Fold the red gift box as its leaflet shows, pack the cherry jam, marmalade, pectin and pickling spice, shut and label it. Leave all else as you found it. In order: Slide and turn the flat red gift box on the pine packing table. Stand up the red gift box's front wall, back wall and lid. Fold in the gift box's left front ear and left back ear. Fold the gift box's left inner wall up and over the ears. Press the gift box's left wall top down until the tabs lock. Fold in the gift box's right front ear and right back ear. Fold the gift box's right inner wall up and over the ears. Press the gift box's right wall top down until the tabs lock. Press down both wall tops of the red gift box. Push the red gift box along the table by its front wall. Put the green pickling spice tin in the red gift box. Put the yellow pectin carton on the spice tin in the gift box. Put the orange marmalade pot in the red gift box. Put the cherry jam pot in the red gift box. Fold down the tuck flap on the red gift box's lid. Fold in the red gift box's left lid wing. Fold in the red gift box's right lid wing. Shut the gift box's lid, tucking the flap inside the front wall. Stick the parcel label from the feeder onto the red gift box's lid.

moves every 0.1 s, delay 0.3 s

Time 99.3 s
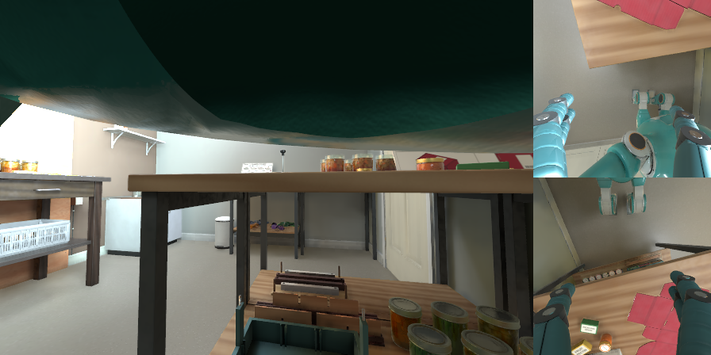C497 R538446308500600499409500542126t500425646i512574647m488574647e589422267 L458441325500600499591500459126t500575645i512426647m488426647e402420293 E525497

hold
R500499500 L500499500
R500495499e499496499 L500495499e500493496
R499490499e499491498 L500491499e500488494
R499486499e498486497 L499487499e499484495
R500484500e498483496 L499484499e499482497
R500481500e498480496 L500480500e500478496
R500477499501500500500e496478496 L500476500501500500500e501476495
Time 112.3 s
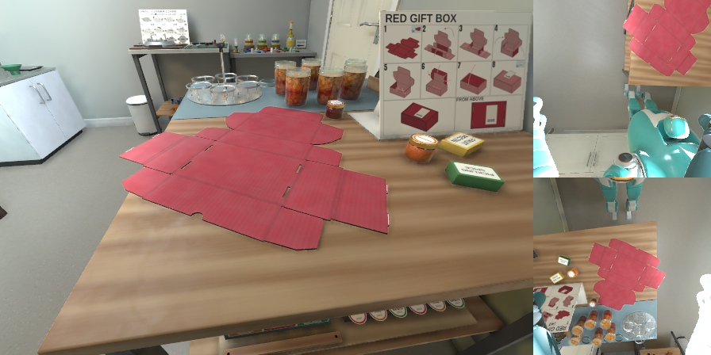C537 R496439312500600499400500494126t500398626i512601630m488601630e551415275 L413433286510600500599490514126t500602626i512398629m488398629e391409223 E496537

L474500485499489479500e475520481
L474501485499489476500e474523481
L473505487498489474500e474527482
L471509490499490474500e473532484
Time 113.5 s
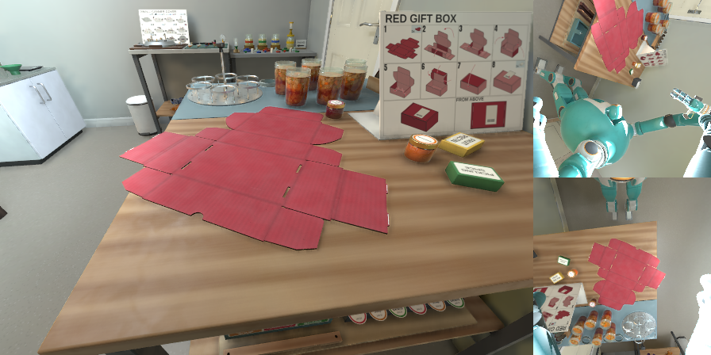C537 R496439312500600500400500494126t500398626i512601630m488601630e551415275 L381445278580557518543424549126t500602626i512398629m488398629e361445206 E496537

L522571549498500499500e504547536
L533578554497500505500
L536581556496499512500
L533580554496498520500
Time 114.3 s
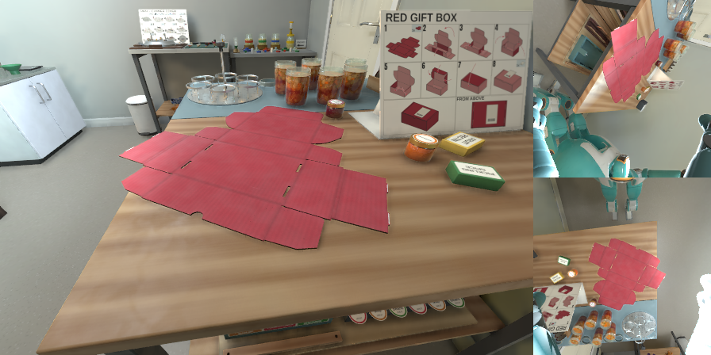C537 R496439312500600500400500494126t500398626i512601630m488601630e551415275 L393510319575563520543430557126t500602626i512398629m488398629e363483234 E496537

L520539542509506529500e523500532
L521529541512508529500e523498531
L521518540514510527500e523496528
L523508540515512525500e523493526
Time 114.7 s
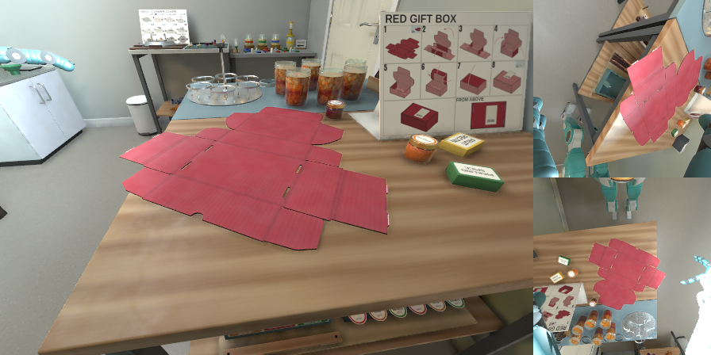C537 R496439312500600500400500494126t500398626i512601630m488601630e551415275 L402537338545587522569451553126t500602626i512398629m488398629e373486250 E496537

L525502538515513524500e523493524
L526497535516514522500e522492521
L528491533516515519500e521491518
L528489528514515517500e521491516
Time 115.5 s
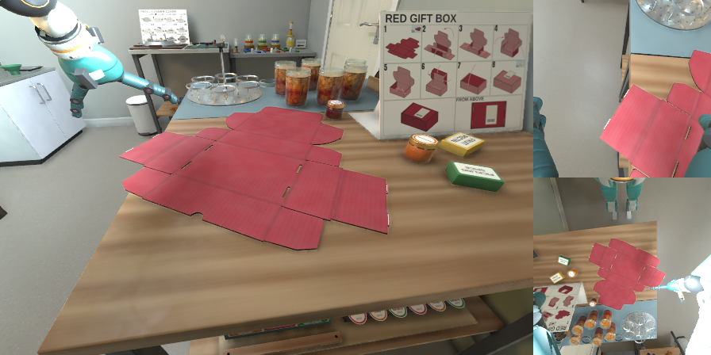C537 R496439312500600499400500494126t500398626i512601630m488601630e551415275 L424543370497584555600498508126t500602626i512398629m488398629e394481271 E496537

L518492510507509508500e510495506
L514493507505507506500e507496505
L509495505503504503500
L504499502501502501500
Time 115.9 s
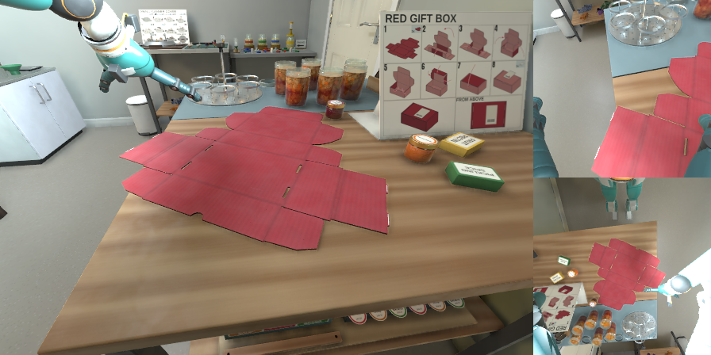C537 R496439312500600500400500494126t500398626i512601630m488601630e551415275 L434538378494573568598516492126t500602626i512398629m488398629e400478276 E496537

hold
hold
hold
R509520508502506504500t500503503i500496502m500496502e525502503 L500509502500499500500t500497503i500504503m500504503
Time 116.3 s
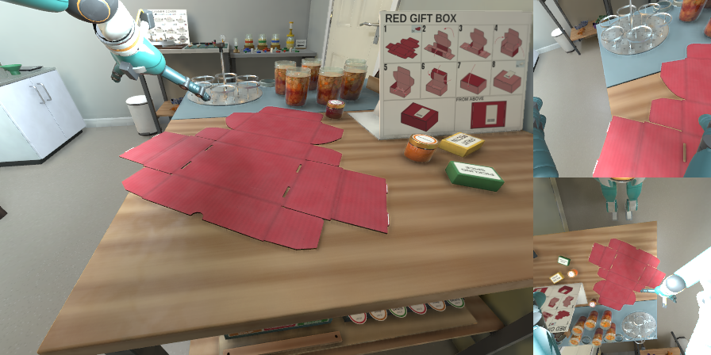C537 R496439312500600499400500494126t500398626i512601630m488601630e551415275 L439536381495569572596522486126t500602626i512398629m488398629e403476277 E496537

R517540517503512508500t500512510i500487508m500487508e547511507 L499518505t500488510i500513508m500513508
R523549521503514510500t500512510i500487508m500487508e553520510 L500530507t500488510i500513508m500513508
R522547520504514510500t500513510i500488508m500488508e549522507 L499533508t500487510i500512508m500512508
R521548519505514510500t500512509i500488508m500488508e546527507 L497532505t500488509i500510507m500510507
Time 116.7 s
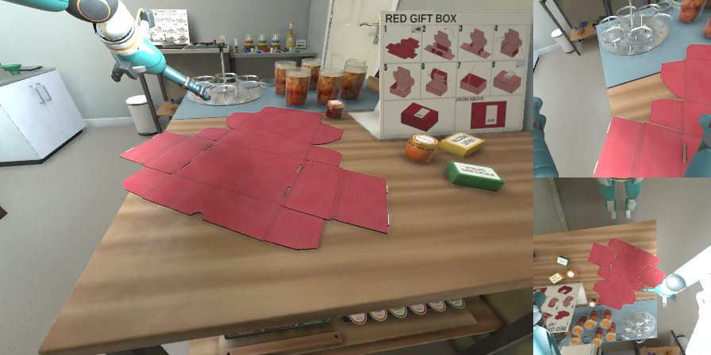C537 R496440312499600500400499495126t500398626i512601630m488601630e555415276 L439535381495569572596522485126t500602626i512398629m488398629e403477277 E496537

R519546518504514510500t500512508i500488508m500488508 L497521504t500489508i500513508m500513508
R520546519504514510500t500512507i500488507m500488507 L499512501t500488507i500513508m500513508
R521548520504514509500t500512504i500488504m500488504 Lt500488504i500513505m500513505
R521548519504514509500t500509502i500488502m500488502 Lt500490503i500512503m500512503
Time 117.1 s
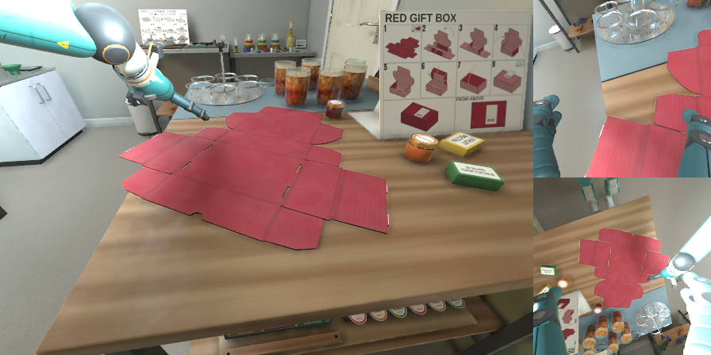C537 R506463321485598509403483518126t500414639i512585640m488585640e576425279 L438549384495569572596522486126t500586639i512413639m488413639e409485278 E496537

R520547519504514510500t500506500i500488500m500488500 L500500500t500494501i500511501m500511501
R520547519505514510500i500489500m500489500e528522493 Lt500498500i500512500m500512500
R521548519505514509500t500503500i500489500m500489500e525521492 Lt500497500i500511500m500511500
R520548519504514509500t500510500i500488500m500488500e522523493 Lt500492500i500511500m500511500
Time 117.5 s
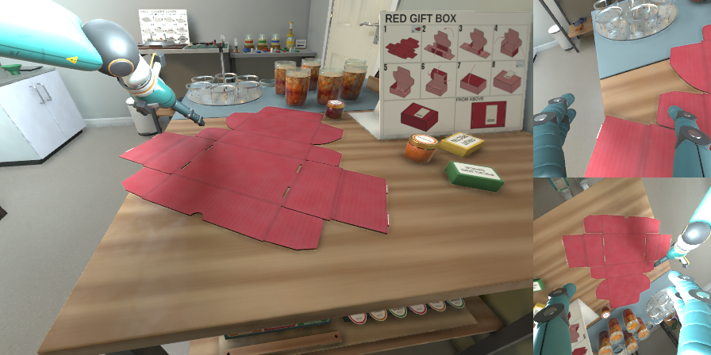C537 R514483330474595519412469536124t500428646i512569647m488569647e591437279 L438552384495569572596522486125t500572646i512429647m488429647e410487278 E496537

R520547519504514510500t500511500i500488500m500488500 Lt500490500i500511500m500511500
R520549519504514510500t500510500i500489500m500489500 Lt500490500i500511500m500511500
R520547519505514509500t500509500i500488500m500488500 Lt500491500i500504500m500504500
R518548517504513508500t500508500i500490500m500490500 Lt500492500i500504500m500504500
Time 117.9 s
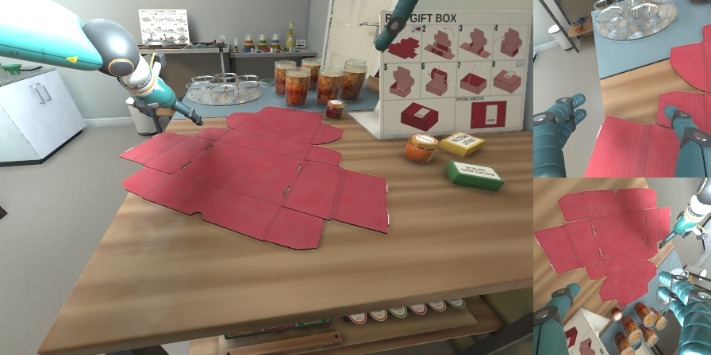C537 R523503338467589532427455550104t500434646i512555647m488555647e602447276 L438552384495569572596522486106t500567646i512443647m488443647e410487278 E496537

R516550514504511507500t500509500i500495500m500495500e507526498 Lt500491500
R514552511503507505500t500510500i500497500m500497500e502526501 Lt500501500
R512551508501502502500t500510500i500498500m500498500 Lt500491500i500511500m500511500
R508543505t500501500i500497500m500497500 Lt500497499i500501500m500501500
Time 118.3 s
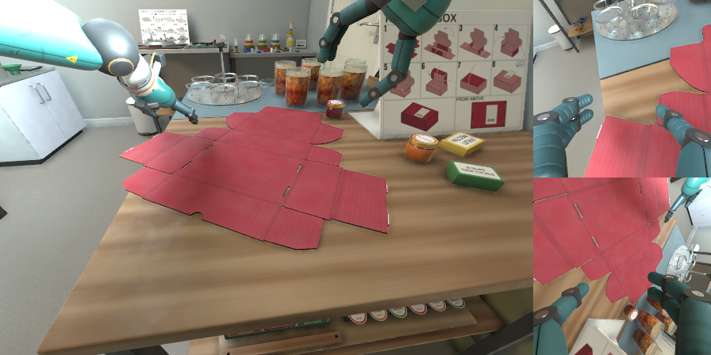C537 R531524346463582544445443561078t500447646i512541647m488541647e608458274 L438552384495569572596522486086t500555646i512452647m488452647e410487278 E496537

R505531503t500509499i500490499m500490499 Lt500495500i500502500m500502500
R502515501t500501500i500499500m500499500 Lt500500499i500495500m500495500
R501505500t500512499i500494499m500494499
Rt500501500i500504500m500504500
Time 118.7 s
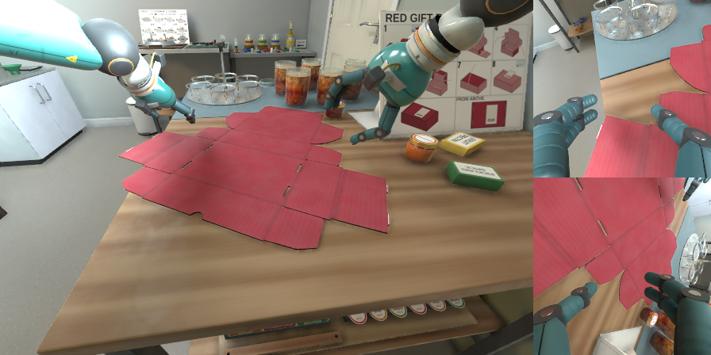C537 R536545349462579548451439562065t500457646i512538647m488538647e608469274 L438552384495569572596522486072t500547646i512459647m488459647e410487278 E496537

Ri500504500m500504500
hold
hold
R499512501500501500500 L498512503
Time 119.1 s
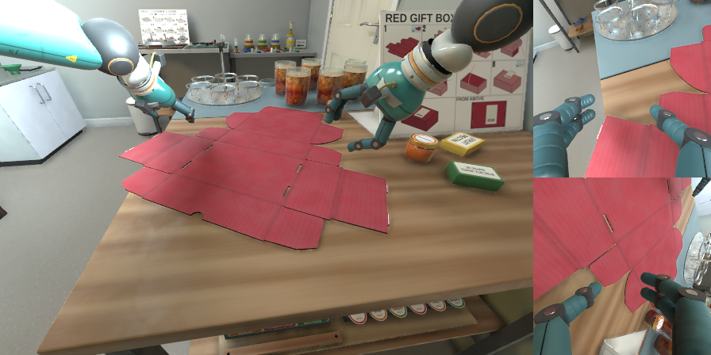C537 R537549350462579548451439562053t500463645i512533646m488533646e607472275 L438552384495569572596522486076t500547645i512455647m488455647e410487278 E496537

R498525501 L496522505
R498526500500501500500 L497524503
R498516499 L499514499
R497507495500499500500 L499506492
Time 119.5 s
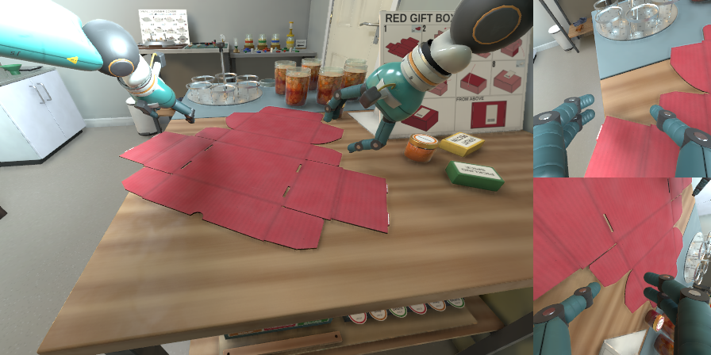C537 R536550350462579548451439562059t500461645i512538646m488538646e607473275 L437553385494569572596522486076t500547645i512454647m488454647e411488279 E496537

R495505491500498500500 L498505483500498501500
R495504489500495500500t500496501 L496505474496492501500
R496503488499493500500 L496505467493486501500t500501501
R498502487499491500500t500493501e503491499 L496504460490480501500t500502501
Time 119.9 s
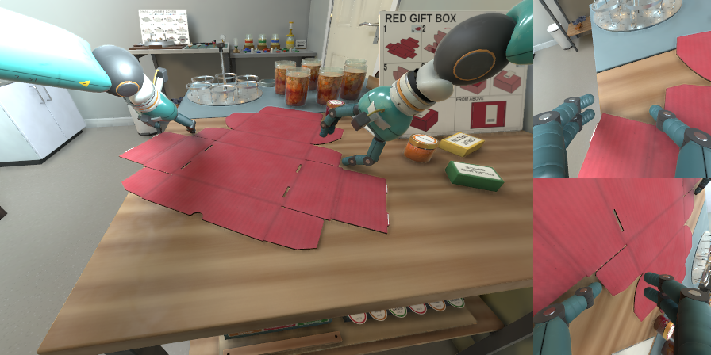C537 R535558349463579548451439562057t500464645i512538646m488538646e605478276 L437560385495569573597522486075t500546645i512454647m488454647e413492278 E496537

R500502487499490499500t500492501 L496504457488476501500
R501502488500489499500t500490501 L497504455487475500500
R501502488499489500500t500490501 L497505456487475499500t500503500
R500502488499489500500t500489501 L498505456487475498500
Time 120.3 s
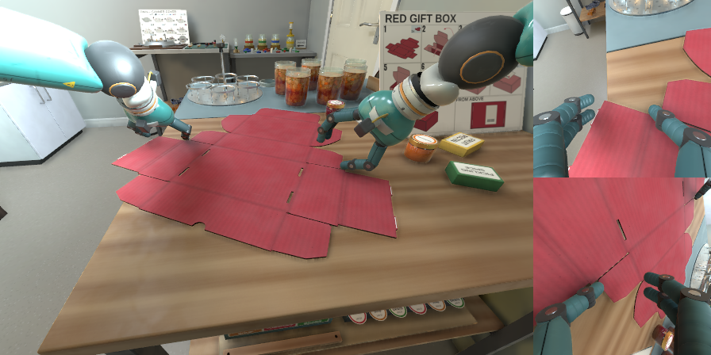C537 R534558345458579544446439558055t500466645i512538646m488538646e606476275 L435560372482573565598521503074t500545646i512454647m488454647e406490276 E496537

R500503488499488499500t500488501 L499505455487475497500
R499504487499488499500 L500505455487474496500
R499504486499489500500t500488501 L500505456487474496500
R499504485499489500500t500487501 L501505456487474494500
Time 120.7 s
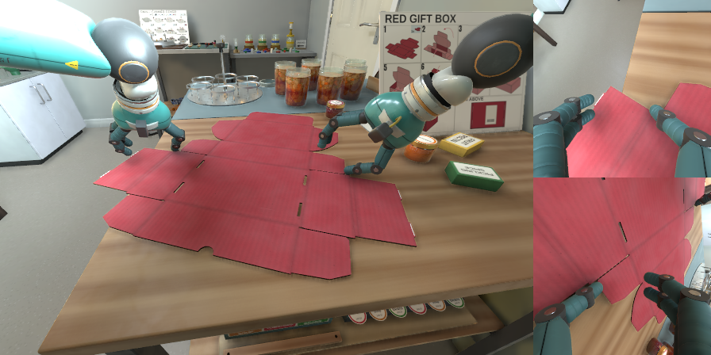C537 R534558341453579538438439550056t500465645i512538646m488538646e608473274 L434560357467582546593520531076t500547646i512454647m488454647e405489276 E496537

R499504485499489499500 L502505455486473492500
R498504485499488499500t500487501 L502505455485472489500t500498501
R497505485499488500500t500487501 L502505456486472487500t500497501
R497505484498489500500 L502504456487472486500t500495501
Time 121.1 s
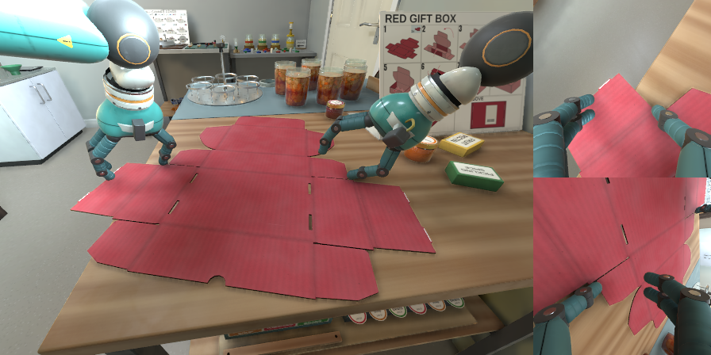C537 R533558335447580529429440537057t500463645i512538646m488538646e610474273 L434559336463591516574519564079t500550645i512454647m488454647e404490275 E496537

R496506483498489500500 L503504457488472485500
R496506484499489500500t500488501 L503504460490473485500t500494501
R496506485499490500500t500488501 L503504464492476487500t500494501
R497506487498492500500 L503504471493481490500t500494500
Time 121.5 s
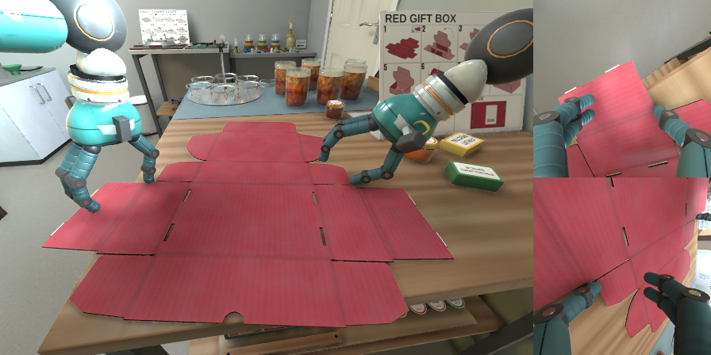C537 R532557331445580521424441527059t500462645i512538646m488538646e611476271 L435560321478597492550519584081t500552645i512454647m488454647e396493270 E496537

R498506489498495500500 L504502478495486492500t500493500
R499503493t500488500e500499500 L511491485498492493500
R500500496499499501500e500497500 L521480488502495493500
R501497498499499501500t500489500 L534480489506496492500t500501500
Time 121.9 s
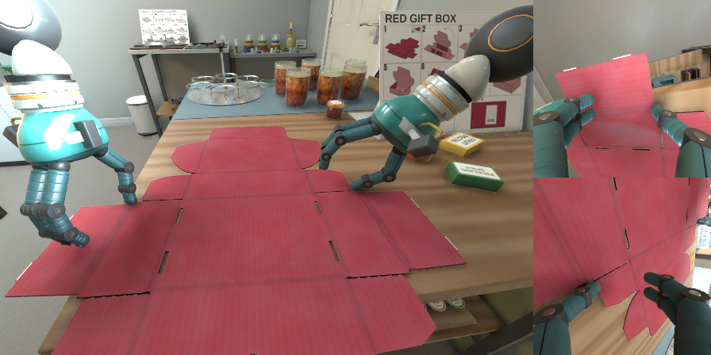C537 R531557326443581513420441515060t500461646i512538646m488538646e611478271 L437560305505598479521519596078t500549646i512454647m488454647e385497259 E496537

R502495500t500492500 L545491485508495490500t500503500
R502494502t500497500 L550497484509495489500t500504500
R501493503t500504500 L546499484509495489500
R500496502t500509500 L529500490506497493500
